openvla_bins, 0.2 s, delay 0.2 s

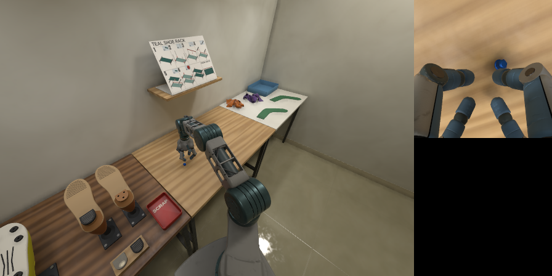R -135 122 1013, 0 77 64, -92 -25 29, 40, tips 0 -29 158, 31 0 158, 0 30 158, -29 0 158. Base. Camera 793, 0 -77 -64

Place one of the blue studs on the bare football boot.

124 132 119 128 128 128 64 128 128 128 128 128 128 128 128 128 128 128 128 128 128 128
